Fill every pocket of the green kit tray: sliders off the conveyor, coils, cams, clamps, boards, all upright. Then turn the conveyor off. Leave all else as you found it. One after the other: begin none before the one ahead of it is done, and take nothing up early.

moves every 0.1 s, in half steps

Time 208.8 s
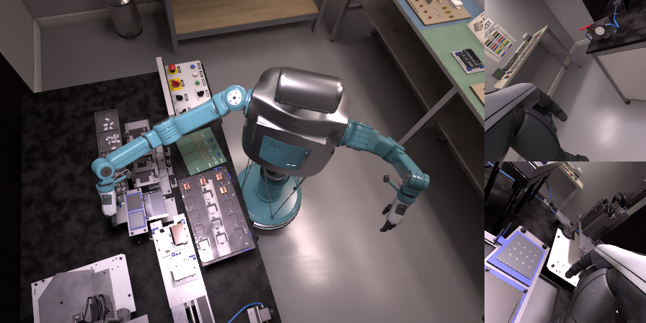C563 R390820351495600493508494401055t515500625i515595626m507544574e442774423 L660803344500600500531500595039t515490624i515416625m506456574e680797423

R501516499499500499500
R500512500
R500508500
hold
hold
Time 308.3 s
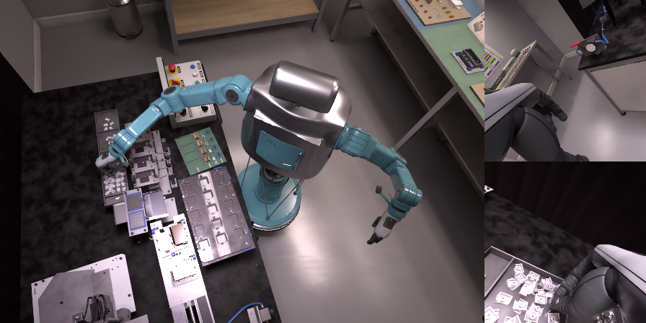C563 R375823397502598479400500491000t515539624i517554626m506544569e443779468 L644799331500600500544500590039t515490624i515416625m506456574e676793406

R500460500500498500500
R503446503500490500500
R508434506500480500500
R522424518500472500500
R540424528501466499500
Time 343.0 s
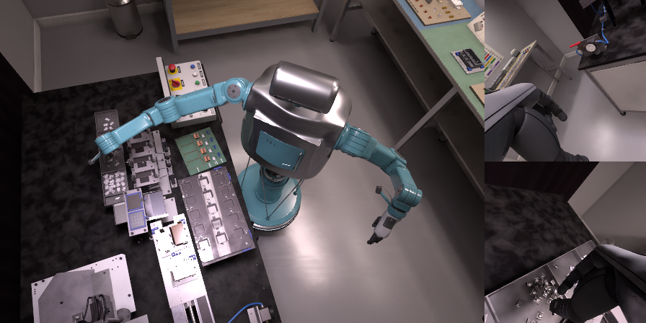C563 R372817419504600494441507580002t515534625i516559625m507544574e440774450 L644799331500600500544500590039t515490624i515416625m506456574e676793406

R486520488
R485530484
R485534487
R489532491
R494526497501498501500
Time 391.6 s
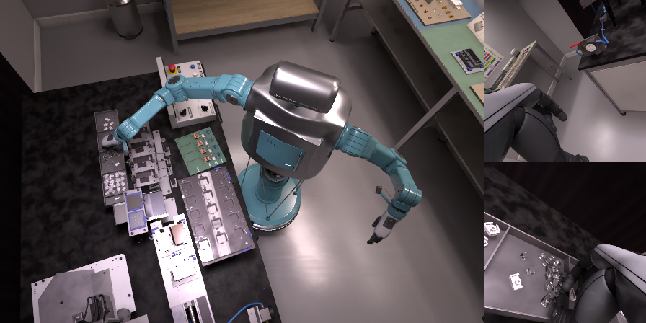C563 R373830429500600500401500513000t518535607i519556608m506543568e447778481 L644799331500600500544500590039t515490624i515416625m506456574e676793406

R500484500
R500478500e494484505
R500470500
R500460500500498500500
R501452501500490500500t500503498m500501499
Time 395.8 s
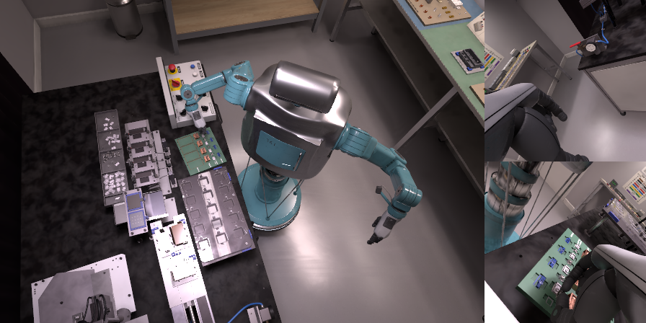C563 R467854476500600500543500410000t517536606i519556608m506544567e517789517 L644799331500600500544500590039t515490624i515416625m506456574e676793406

R497516500
R497520500t501503499
R500520500
R500518500
R500514500
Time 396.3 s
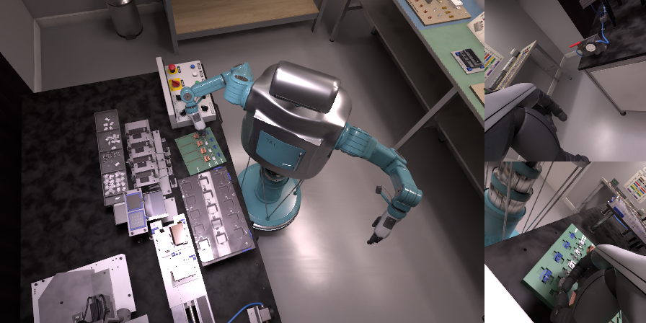C563 R466859476500600500543500410000t518536606i519556608m506544567e516790516 L644799331500600500544500590039t515490624i515416625m506456574e676793406

R500512500
R500510500
R500506500
hold
R500502500
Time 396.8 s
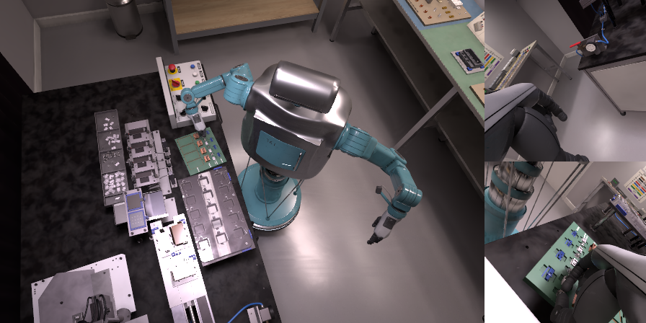C563 R467860476500600500543500410000t518536606i519556608m506544567e516791516 L644799331500600500544500590039t515490624i515416625m506456574e676793406

hold
hold
Rt500501499i500499499
R500500500499500501500t500501500i500500501
R500496500t500499500i500501500
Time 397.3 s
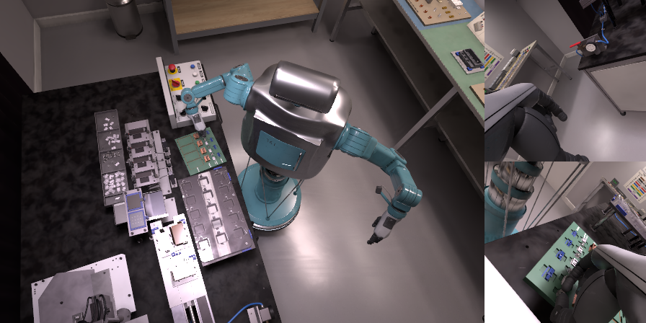C563 R466860476500600500543500410000t518535606i519556608m506544567e516791515 L644799331500600500544500590039t515490624i515416625m506456574e676793406

R500492500t500498500i500502500
R500484500t500497500i500504500
R499474499t500497500i499505500m500500502
R490466495m500499505
R480460491m500500505
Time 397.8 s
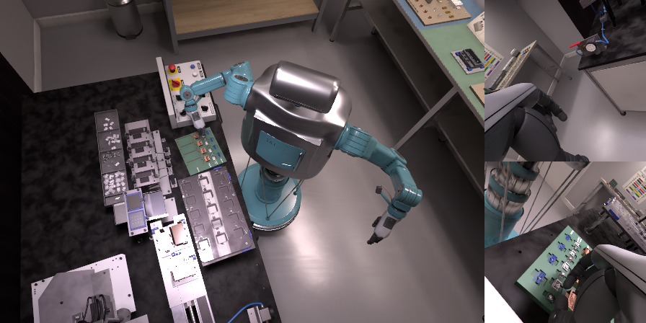C563 R465854475499600500543500410006t518532606i518562608m506544570e516789517 L644799331500600500544500590039t515490624i515416625m506456574e676793406

R471454486m500500502
R467452485m500500502
R472466488m500500502
R482484492
R492496497m500500502
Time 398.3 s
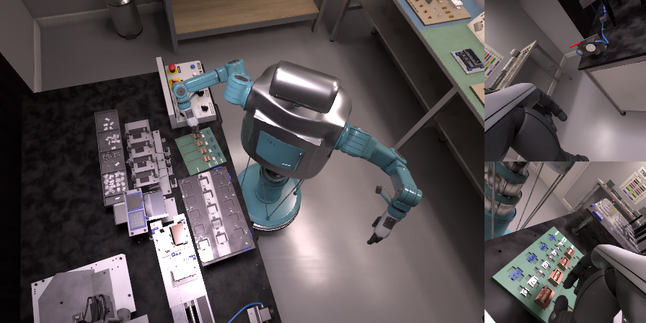C563 R459845472500600500543500410006t518532606i518562608m506544573e509788518 L644799331500600500544500590039t515490624i515416625m506456574e676793406

hold
hold
R509494495t500502500i500498499
R522490488t500502499i500497498m500500499
R539504480t500501500i500498499m500501500
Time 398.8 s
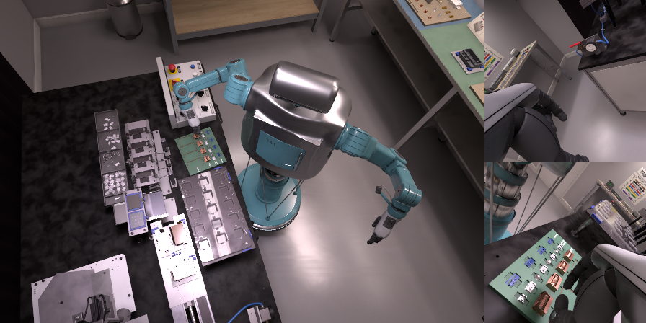C563 R462844470499600500543500410004t518534606i518560607m506543574e511787519 L644799331500600500544500590039t515490624i515416625m506456574e676793406

R550526475t500501500m500500499
R550546475t500501500i500498500m500500497
R542554477501500499500
R526550487t500500501i500500501m500500502e520522481
R509540495500500500500t500499501m500500502
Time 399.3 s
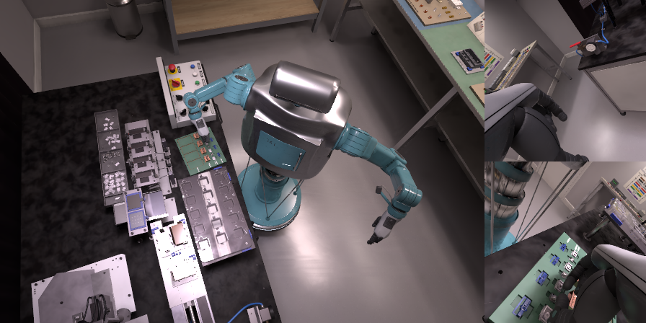C563 R472855465500600500543500410002t518535606i518559607m506543572e519791515 L644799331500600500544500590039t515490624i515416625m506456574e676793406

R501528499i500501500m500500502
R500518500m500500501
R500510500
R500506500
R500504500
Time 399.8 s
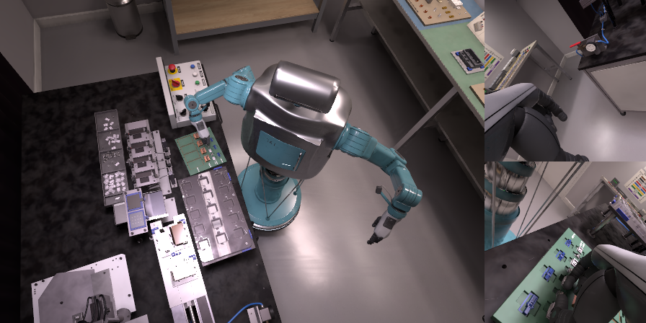C563 R472860465500600500543500410003t518534607i518560608m506543574e519793513 L644799331500600500544500590039t515490624i515416625m506456574e676793406

hold
hold
Rt500503499i500498500
Rt500505499i500495500
Rt500505500
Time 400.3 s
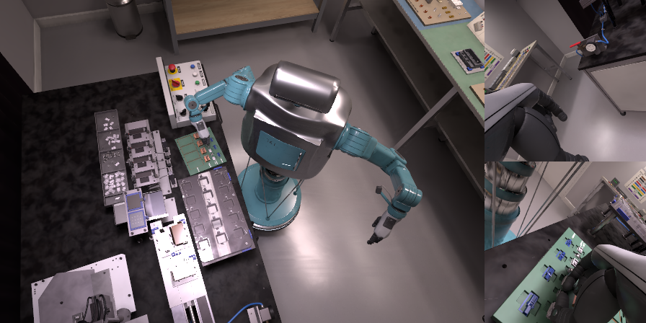C563 R472860465500600500543500410000t518536606i518558608m506543574e519793513 L644799331500600500544500590039t515490624i515416625m506456574e676793406

Rt500503500i501495500
Rt500498499i500499499
Rt500500498i500498498m500500498
Ri500498498m500500497
Rt500502499m500500497
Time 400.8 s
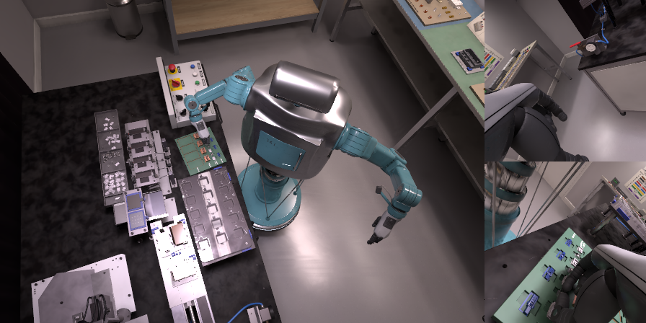C563 R472860465500600500543500410000t518536606i519556607m506543572e519793513 L644799331500600500544500590039t515490624i515416625m506456574e676793406

Ri500498500m500500497
Rm500500497
hold
Rm500501498
R500498500
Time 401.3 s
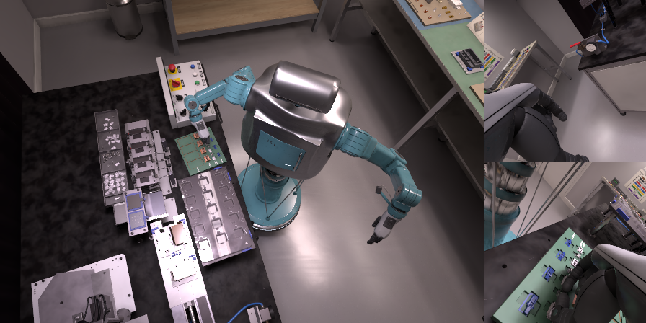C563 R472860465500600500543500410000t518536606i519556608m506544568e519793513 L644799331500600500544500590039t515490624i515416625m506456574e676793406

R500496500
R500492500
R500488500
R500480500
R501476501
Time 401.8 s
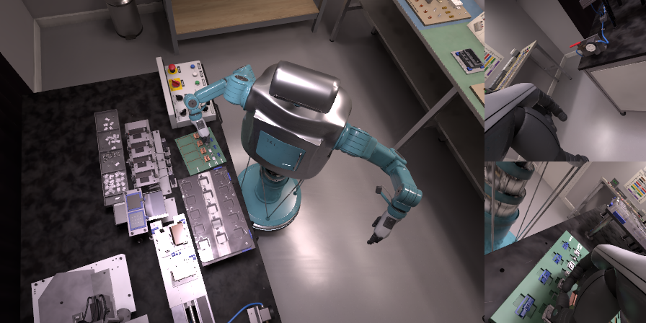C563 R472857465500600500543500410000t518536606i519556608m506544568e520792514 L644799331500600500544500590039t515490624i515416625m506456574e676793406

R500482500
hold
R500500500
hold
R500502500
R500512500501498499500
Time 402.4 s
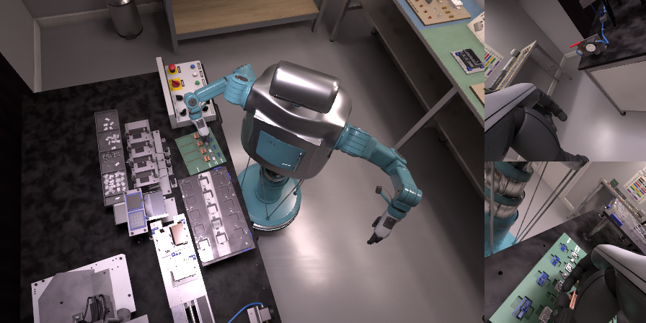C563 R472856465500600500543500410000t518536606i519556608m506544568e520791515 L644799331500600500544500590039t515490624i515416625m506456574e676793406

R501522501500496497500
R501522501
R500516500
R499512499
R499508499
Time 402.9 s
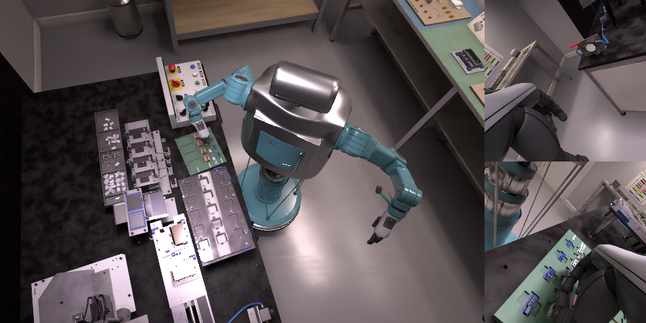C563 R472860465501600500545500410000t517536606i519556608m506544568e518793514 L644799331500600500544500590039t515490624i515416625m506456574e676793406

R500506500
Rt501502500i501497498
hold
hold
hold
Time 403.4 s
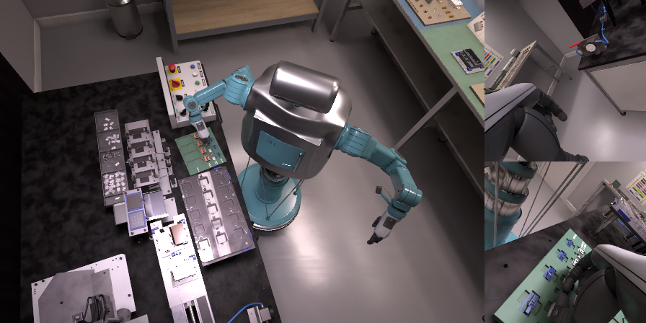C563 R472861465501600500545500410000t518536606i519556608m506544568e518793514 L644799331500600500544500590039t515490624i515416625m506456574e676793406

R501500501501500499500t500501500i500499500
R501500501503500500500t500500499i499500500
R500498500t500499500i500501500
R500492500t500498500i500502500
R500482500t500497500i500503500
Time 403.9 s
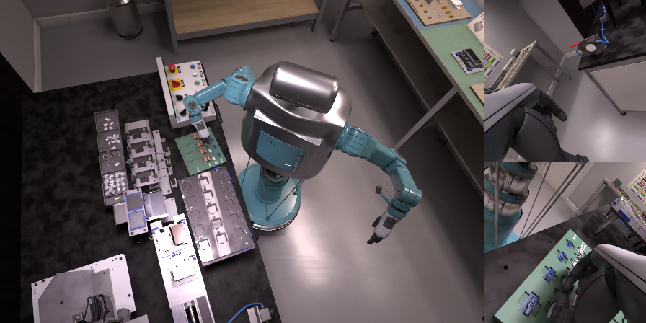C563 R472860465501600502545501410001t518535606i519557608m506544568e518793514 L644799331500600500544500590039t515490624i515416625m506456574e676793406

R499474499i499505500m500499503
R490466495m500499505
R480460491t500499501m500500505
R471454486m500500502
R467452482m500500502
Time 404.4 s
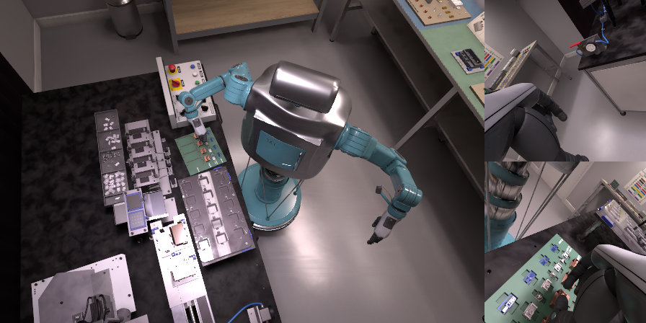C563 R467849463501600502545501410006t518532606i518562608m506543573e514791516 L644799331500600500544500590039t515490624i515416625m506456574e676793406

R474468486
R482486492
R492496497
hold
hold
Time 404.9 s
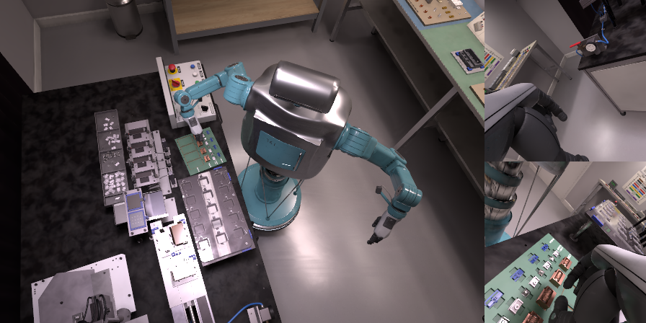C563 R464846461501600502545501410006t518532607i518562608m507543574e510791516 L644799331500600500544500590039t515490624i515416625m506456574e676793406

R510512505t500502499i500498499e519506496
R521526511499502501500t500503499i500497499m500500498
R531540515499504501500t500501499i500499499m500501500
R535546517499504501500t500502499i500498499m500500499
R526544514499504501500m500500497
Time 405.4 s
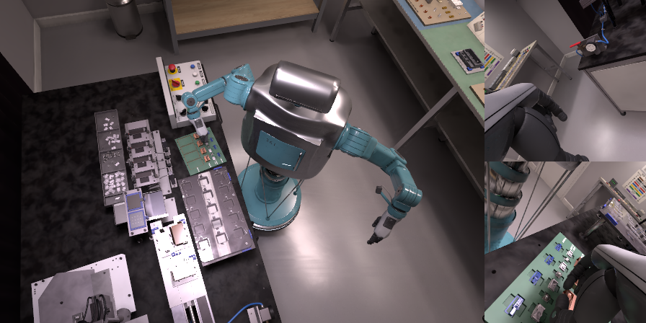C563 R471854464500600500542500409002t518535605i518560607m507543573e518792515 L644799331500600500544500590039t515490624i515416625m506456574e676793406

R515536508
R506526503t500499501i500501501m500500502
R501518501m500500502
R500512500i500501501m500500502
R500508500m500500502
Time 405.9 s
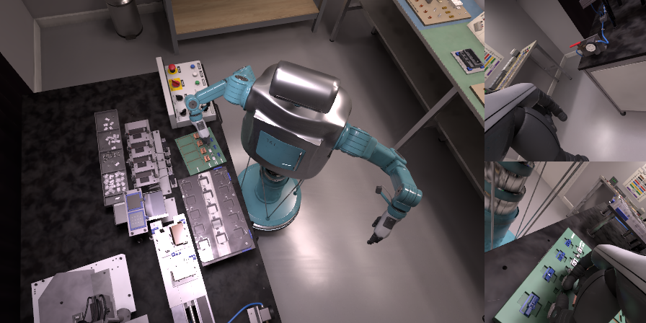C563 R472860465500600500542500409003t518534606i518560608m507543573e520793513 L644799331500600500544500590039t515490624i515416625m506456574e676793406

hold
hold
R500500500t500503500i500497500
Rt500505500i500495500
hold
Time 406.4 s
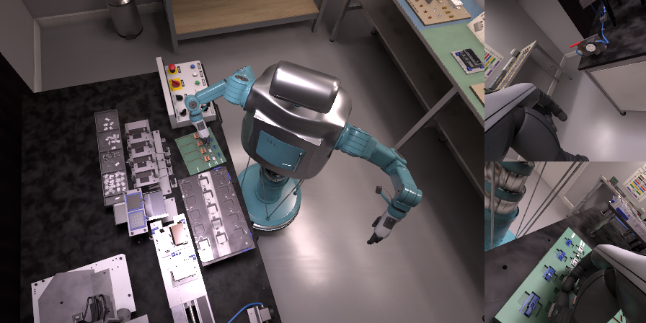C563 R472860465500600500542500409000t517537607i518557608m507543574e520793513 L644799331500600500544500590039t515490624i515416625m506456574e676793406

Ri501495500
Rt500497500i501495500
hold
Rt500500499i500499499
Rt501503499i500498499m500500497
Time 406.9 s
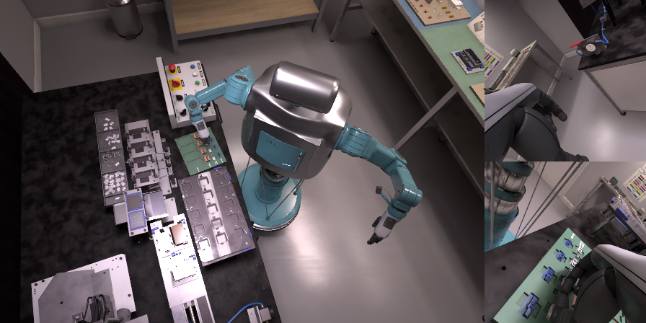C563 R472860465500600500542500409000t517535607i519553608m507543574e520793513 L644800331500600500544500590039t515490624i515416625m506456574e676793406

Rt501504499
Rm500500497
Rm500500497
Rm500500497
Rm500500497
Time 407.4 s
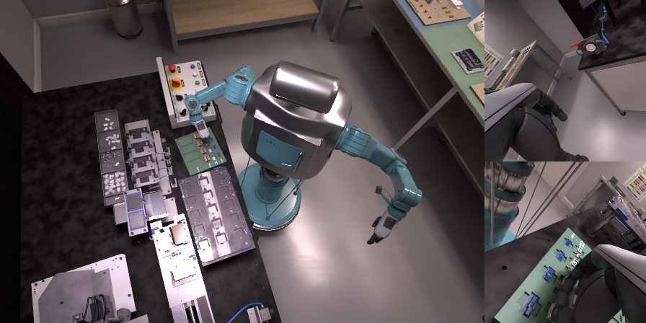C563 R472860465500600500542500409000t518537606i519552607m507543570e520793513 L644799331500600500544500590039t515490624i515416625m506456574e676793406

Ri500499500m500501498
R500500500
R500498500499500499500
R500496500t500502499
R500490500t500502499i500499500
R500486500
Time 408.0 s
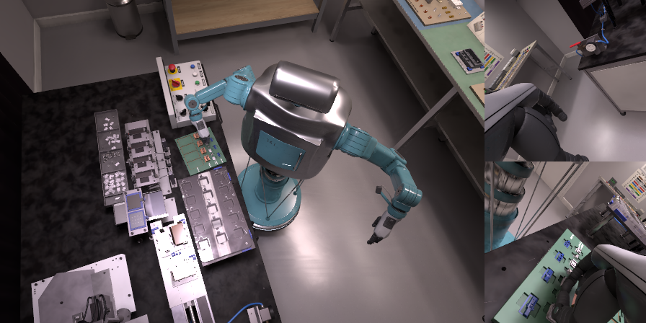C563 R472859465500600499542499409000t518538606i519552607m507544567e520793514 L644799331500600500544500590039t515490624i515416625m506456574e676793406

R500484497500498500500
R500486497i500499500
Rt500502500
hold
R500500500
Rt500500499i500501500m500500501
